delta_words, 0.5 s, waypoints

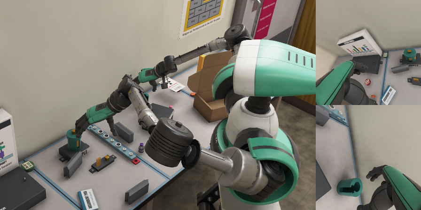R 44 1121 1677, 2 92 39, -100 1 4, 70, tips 15 4 125, 24 90 126, 6 90 125, -10 40 66, -21 39 60. L -117 918 1091, 1 100 1, 100 -1 -3, 96, tips 15 12 123, 21 -106 124, 4 -106 125, -13 -107 122, -28 -104 102. Base. Camera 1220, 6 58 81, 100 -9 0

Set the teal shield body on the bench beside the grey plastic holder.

R left 5 near 12 tipaway 0t500500500i500500500m500499500r500500500l500500500 L right 0 B500500500
